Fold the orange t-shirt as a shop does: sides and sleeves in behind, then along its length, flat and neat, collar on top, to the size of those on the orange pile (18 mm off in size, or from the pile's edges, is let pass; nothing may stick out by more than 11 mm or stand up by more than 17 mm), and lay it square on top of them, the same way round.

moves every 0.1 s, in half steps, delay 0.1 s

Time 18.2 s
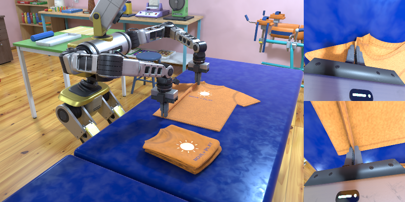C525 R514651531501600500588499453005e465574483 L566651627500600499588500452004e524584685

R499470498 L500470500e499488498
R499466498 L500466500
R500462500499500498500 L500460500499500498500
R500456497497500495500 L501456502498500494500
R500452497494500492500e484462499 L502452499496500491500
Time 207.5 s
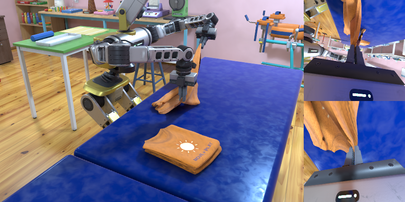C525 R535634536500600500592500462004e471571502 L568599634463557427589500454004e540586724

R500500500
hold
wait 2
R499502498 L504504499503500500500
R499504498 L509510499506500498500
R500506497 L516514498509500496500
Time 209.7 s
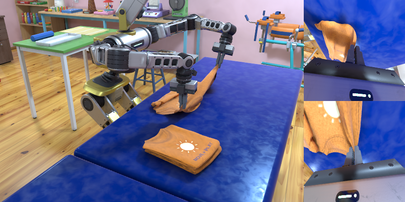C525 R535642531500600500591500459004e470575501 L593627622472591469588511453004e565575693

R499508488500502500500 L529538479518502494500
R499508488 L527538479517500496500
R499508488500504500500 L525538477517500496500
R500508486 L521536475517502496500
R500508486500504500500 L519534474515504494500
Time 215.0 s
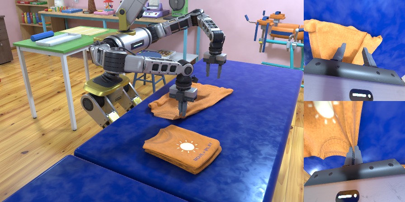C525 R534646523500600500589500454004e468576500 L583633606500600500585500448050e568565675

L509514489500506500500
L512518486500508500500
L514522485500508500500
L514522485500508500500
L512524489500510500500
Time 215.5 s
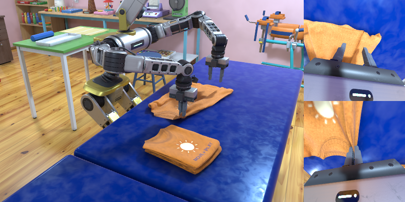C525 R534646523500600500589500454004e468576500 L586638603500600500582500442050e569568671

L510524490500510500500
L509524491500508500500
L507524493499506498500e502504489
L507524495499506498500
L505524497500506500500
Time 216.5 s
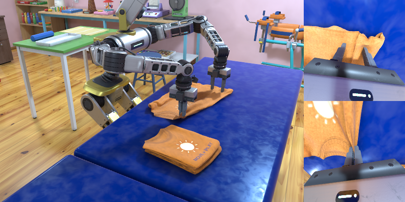C525 R534646523500600500589500454004e468576500 L589651600500600500576500435050e571574666

L500512500
hold
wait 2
L500506503500500500497
hold
L500508500501500502497
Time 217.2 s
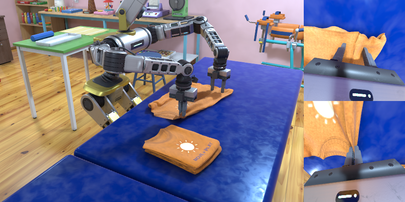C525 R534646523500600500589500454004e468576500 L589652600501600500576499435047e571574667

hold
L498506501501500502497
hold
L500506503501500502497
hold
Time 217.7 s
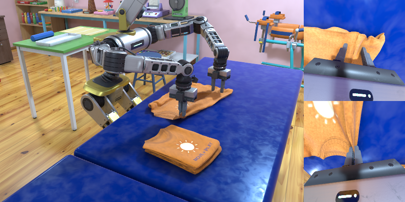C525 R534646523500600500589500454004e468576500 L589652600500600500576500435039e571574666

L498508501501500502497
hold
L500506503500500500497
hold
L500508503501500502497
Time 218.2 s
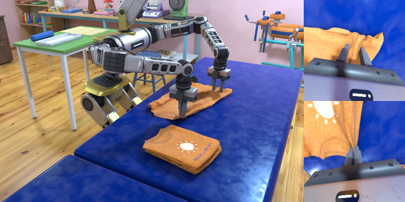C525 R534646523500600500589500454004e468576500 L589652600501600500576499435033e571574667

hold
L498506501501500502497
hold
L498508501501500502497
hold
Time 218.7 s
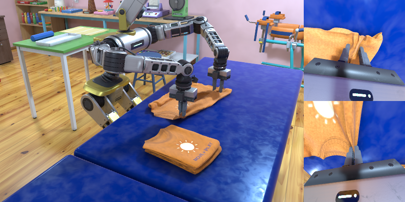C525 R534646523500600500589500454004e468576500 L589652600500600500576500435025e571574666

L498506504501500502497
hold
L500508503500500500497
hold
L498506501501500502497
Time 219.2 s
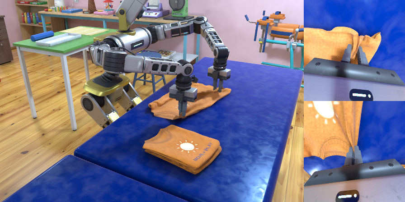C525 R534646523500600500589500454004e468576500 L589652600501600500576499435019e571574667

hold
L498508501501500502497
hold
L500506503501500502497
hold
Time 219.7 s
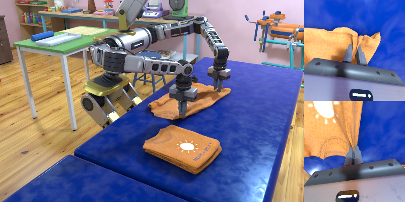C525 R534646523500600500589500454004e468576500 L589652600500600500576500435012e571574666

L500508503500500500497
hold
L500506503501500502497
hold
hold
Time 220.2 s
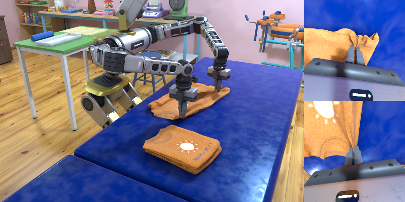C525 R534646523500600500589500454004e468576500 L589652600500600500576500435005e571574667

hold
hold
L498508501500500500496
L500508503500500500497
L500506503
L500506503501500502508
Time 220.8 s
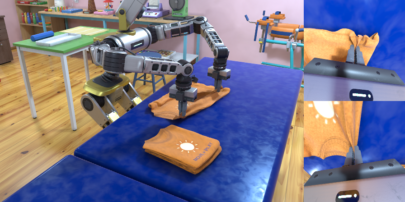C525 R534646523500600500589500454004e468576500 L589652600500600499576499435004e571574667

hold
L498508501501500502508
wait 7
R502498499 L500502503500500500506
R502496499 L500496503
R502490499499502498500 L501488502499498498500
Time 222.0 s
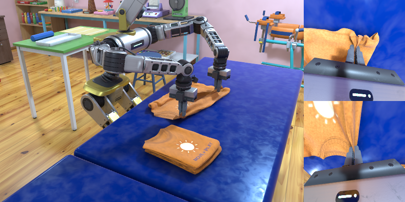C525 R534646523500600500589500454004e468576500 L589651600500600500576500435004e571574667

R502486499 L502480499
R503482498498502497500 L502472499500498497500e495478503
R505480497 L502466499499498496500
R505476497499500496500 L503462498498498497500
R508474497499500496500 L504462499498496497500
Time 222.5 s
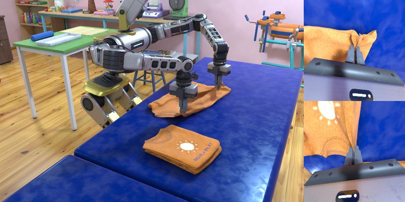C525 R535641523503600499588497453004e466574499 L589644600503600498577497436004e570570668

R508472497498502497500 L504462499498496497500
R509470496497502495500 L506462498498496494500
R513468494496500491500 L509462499497496492500
R514468492495500489500 L510460497496496491500
R519466492495500489500 L512458496493496490500
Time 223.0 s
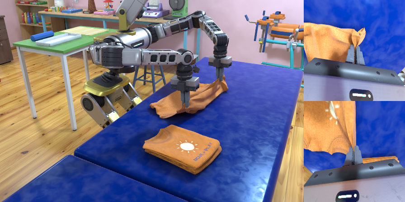C525 R538633521509599495587490452004e465571500 L591633600509600496579490440004e569566671

R522462489495500489500 L515456494493494490500e491476509
R524460488495500489500 L517456493492494489500
R525458487495500489500 L519456492494494487500
R530456486494500487500 L521456492495496489500
R531454485494500487500 L521456492495496489500
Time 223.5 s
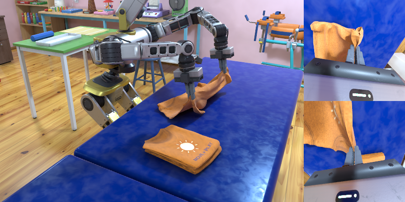C525 R544622518519598490586478453004e465567501 L596622598519598490580479444004e567561673

R528458485495500489500 L520460493494496492500
R524464488495500493500 L517464493494496492500
R519474492497500495500 L514474495495496493500
R513480494497500495500 L509482496
R507490495 L506490498499498498500
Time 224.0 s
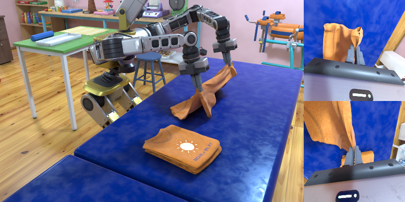C525 R550613515526596486584471454004e467565502 L600613596525596487581472448004e566559673

hold
hold
R500500500
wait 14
R506494498 L503494498499500498500
R511486495499500496500 L509486496498500497500
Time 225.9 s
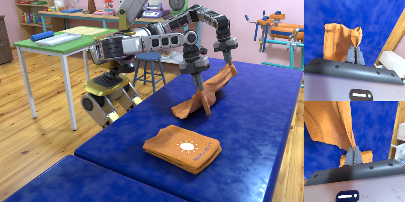C525 R551613515526596486584471454004e467564502 L600613596526596487581471449004e566558673

R519476492497500492500 L515478494495498493500e495488496
R525470487494500492500e507484510 L519470492494496492500
R531466485494500492500 L522466489494496492500
R533466484496500491500 L525464490494498492500
R531464485495498489500 L526464489495498489500
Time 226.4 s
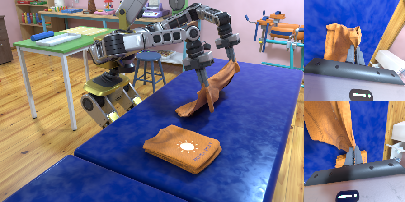C525 R557606512532593483582464456004e470561505 L605606594531593483580464452004e565556672

R531462485495500489500 L525464490495496489500
R531464485493500490500 L524464488493496490500
R533466484494500492500 L525464490493496490500
R533464484495498489500 L525464490493496490500
R531462485495498489500 L524464488494496492500
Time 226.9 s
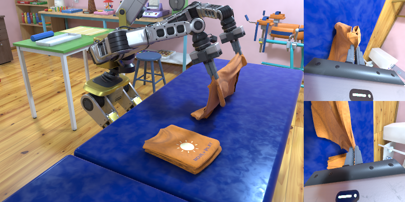C525 R565596508540589479579455458004e474559508 L611596591540589479578455456004e564554670

R530464484495500489500 L524464488494498492500
R528468485494500492500 L523468491494498492500e494486492
R522474489495500493500 L518474494495498493500
R515482494 L511482495497498495500
R507492495
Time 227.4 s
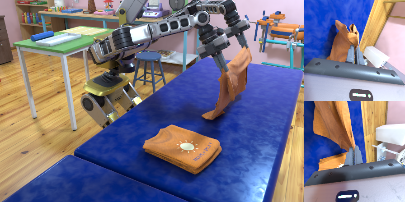C525 R572588504546585476575448461004e477557510 L617588589546585476576448460004e563551667

R502498499499500498500
hold
hold
hold
R500498500 L500496500
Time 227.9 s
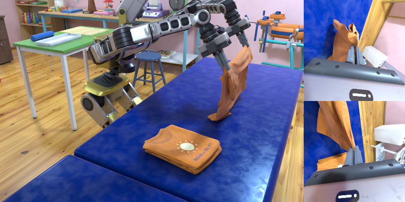C525 R573588504547585475575447461004e477557510 L617588588547585476575447461004e563551667

R500488500e500488503 L500488500e500490500
R500476500e498474501 L500476500e500476500
R500462500e500462500 L500462500e500462500
R500454500e501456502 L500452500e499456498
R500448500e502454503 L500446500e499456498
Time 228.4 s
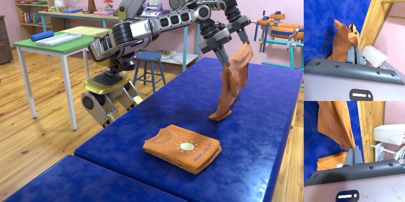C525 R573581504547585475575447461004e477550511 L617581588547585476575447461004e563544667

R500452500e501456502 L500452500e499456498
R500456500e500458500 L500458500e500458500
R500460500e500458500 L500460500e500458500
R500458500e500458500 L500458500e500458500
R500458500e500458500 L500458500e500458500
